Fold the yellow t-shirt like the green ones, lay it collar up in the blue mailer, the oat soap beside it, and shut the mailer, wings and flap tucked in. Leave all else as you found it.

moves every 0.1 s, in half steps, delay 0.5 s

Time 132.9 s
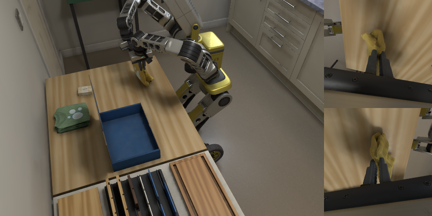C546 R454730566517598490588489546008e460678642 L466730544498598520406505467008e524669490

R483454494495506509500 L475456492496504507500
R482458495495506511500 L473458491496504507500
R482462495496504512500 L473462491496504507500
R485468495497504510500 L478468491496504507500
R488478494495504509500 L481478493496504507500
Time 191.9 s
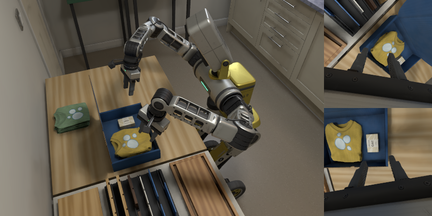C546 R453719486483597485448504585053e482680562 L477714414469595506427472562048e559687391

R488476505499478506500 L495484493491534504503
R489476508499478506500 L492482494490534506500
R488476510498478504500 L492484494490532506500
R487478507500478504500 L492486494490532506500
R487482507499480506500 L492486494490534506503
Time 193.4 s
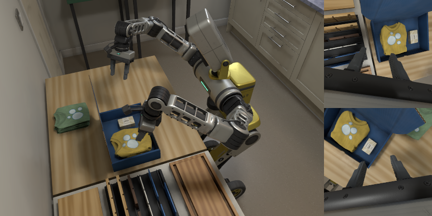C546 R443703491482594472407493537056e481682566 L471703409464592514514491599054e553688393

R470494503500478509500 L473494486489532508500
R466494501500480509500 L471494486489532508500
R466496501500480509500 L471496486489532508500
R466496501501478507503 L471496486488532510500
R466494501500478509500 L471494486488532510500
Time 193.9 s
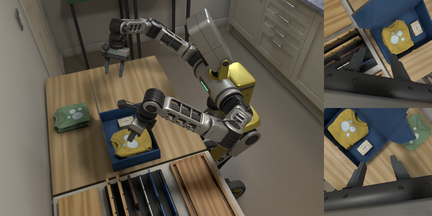C546 R435701493481593467402485516056e480684565 L465701405462591516547504588057e548688395

R467494499500478509500 L471494487488532510503
R469496500500480509500 L471496487487532509500
R472498497500480509500 L473498486487532509500
R472498497499480511500 L477496488488532510500
R475498496499478511500 L480496490488532510500
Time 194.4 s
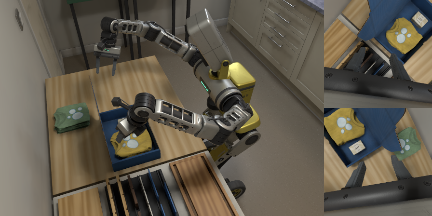C546 R427699493481591464402478497059e478686560 L458699402460590519569515571057e540688400

R479498496500478509500 L483498494488532510500
R485500495500480509500 L485500495489530508500
R488504492 L488506496493518505500
R490510493 L487510503
R493518487 L488518501
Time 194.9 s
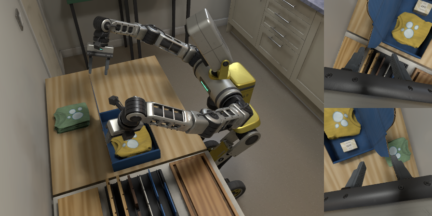C546 R419699492481589459407470478059e478687553 L451698398459589521585529545060e531688408

R493528487500500500500 L487526509
R494534486 L488534510
R496534485 L488536510
R498534486 L488532510
R498530486 L490530511
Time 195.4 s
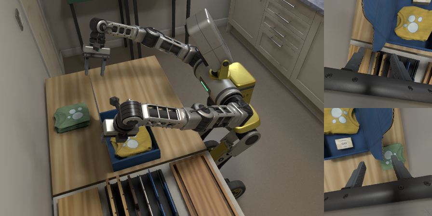C546 R416701490481588457411466470059e477688550 L447701398458588522589535531060e527689413

R498522490 L493522510
R502516492 L496516504
L497508501
hold
R500500500
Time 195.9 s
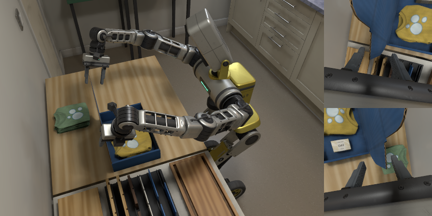C546 R415710486481588457411466470059e475693552 L444710401458588522589535531060e530694405

hold
R500500500500500500497 L499500502500500500497
L501500503
R504500502500500500497 L504500502500500500497
R505500503 L506500501
R508500502500500500497 L510500503500500500497
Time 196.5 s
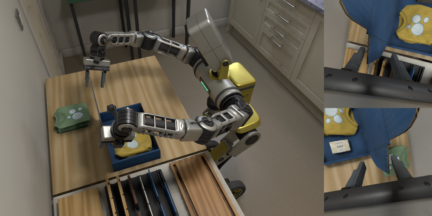C546 R415712485481588457411466470059e474694552 L444712401458588522589535531060e530695404

R512500504e503492520 L512500504e517494488
R513500505500500500497 L513500505500500500497
R515500505 L515500505
R515502505500500500497 L516502504500500500497
R515502505 L516502504
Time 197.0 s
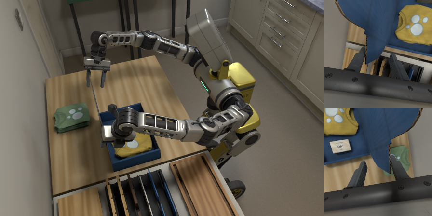C546 R416712485481588457411466470050e474694554 L445712402458588522589535531051e532695402

R517500506500500500497 L515502505500500500497
R517500506 L515502505
R515500505500500500497 L515500505500500500497
R513502505 L515500505
R513502505500498500497 L513502505500500500497
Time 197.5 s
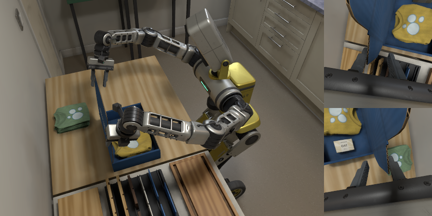C546 R420712487481588457411466470044e474693560 L449712403458588522589535531045e537695398

R512500504 L512502504
R510500503500500500497 L510500503500500500497
R508500502 L507500504
R505500503500500500497 L505500503500500500497
hold
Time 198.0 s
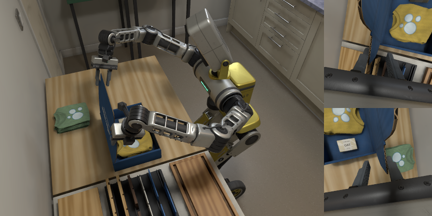C546 R424713488481588457411466469035e475693565 L453713405458588522588535531036e541695395

R500500500500500500497 L500500500501500498497
hold
R500502500500500500497 L500500500500502500497
hold
R500502500500500500497 L500500500500500500497
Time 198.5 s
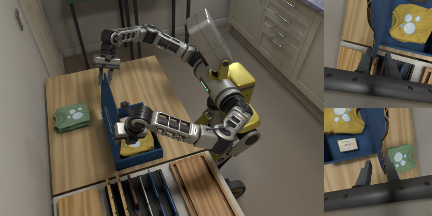C546 R426713489480588457411465470030e475693566 L454713405457588522588535531030e543696394

R500500500
R500500500501500498497 L500500500500500500497
hold
R500500500500500500497 L500500500500500500497
hold
